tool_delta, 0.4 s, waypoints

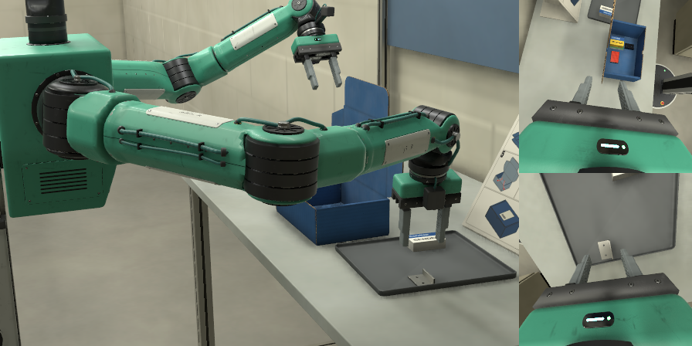R 276 513 1399, -2 98 18, 98 -1 19, 57. L 150 322 1969, 21 79 -58, -95 2 -32, 50. Base. Camera 602, -1 27 96, 100 3 0

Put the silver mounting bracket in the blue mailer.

R481498572501500497500 L500500500 B500500500
